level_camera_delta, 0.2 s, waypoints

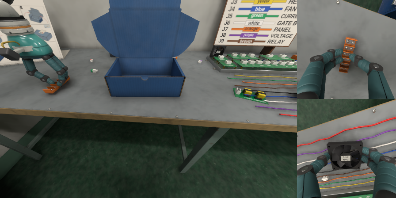R 543 195 214, 4 100 9, -96 1 29, 75, tips 0 -49 146, 12 43 147, -12 43 146. L -339 193 311, -1 100 0, -99 -1 -15, 13, tips 0 15 144, 12 -16 146, -12 -15 146. Base. Head 0 42. Camera 1023, 0 67 74, 100 0 0

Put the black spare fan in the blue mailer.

R500474500500500500485t500514499i500488499m500488499 L500474500500500500487t500494498i500505499m500505499 B500500500 E500500
